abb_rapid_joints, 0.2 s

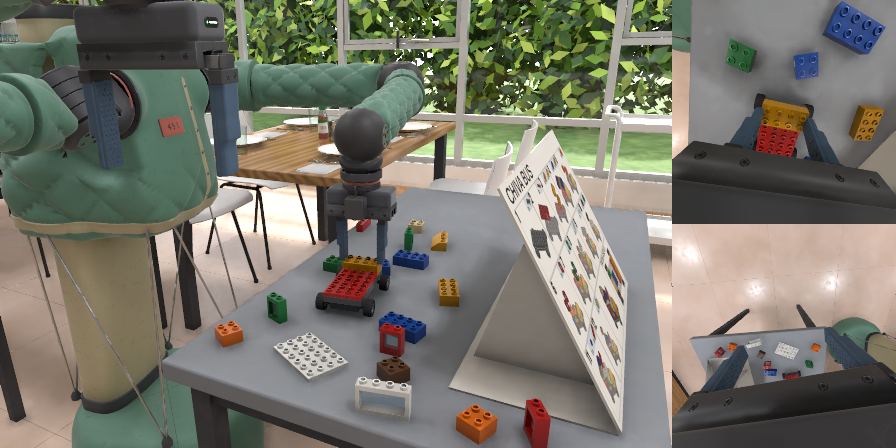R joints 130 86 -107 100 -83 112 -73, 598 -699 1065, 0 0 -100, -100 3 0, 107. L joints 91 5 -94 96 -90 85 -1, 652 -252 804, 0 0 -100, 100 -3 0, 56. Torso joints 498. Base. Camera 874 -1083 1154, -29 90 -32, 95 30 -2
T_ROB_R: MoveAbsJ [130.3,85.6,-107.1,100.2,-83.2,112.0,-73.0], vmax, fine, tool0;
T_ROB_R: g_MoveTo 107.4;
T_ROB_L: MoveAbsJ [91.1,4.9,-94.4,95.7,-90.0,85.3,-1.1], vmax, fine, tool0;
T_ROB_L: g_MoveTo 56.4;
Set_torso [498.4];
Set_base [0.0,0.0,0.0];

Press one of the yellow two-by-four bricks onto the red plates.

T_ROB_L: MoveAbsJ [91.0,4.9,-94.4,95.5,-89.9,85.4,-1.2], vmax, fine, tool0;
T_ROB_L: g_MoveTo 45.4;
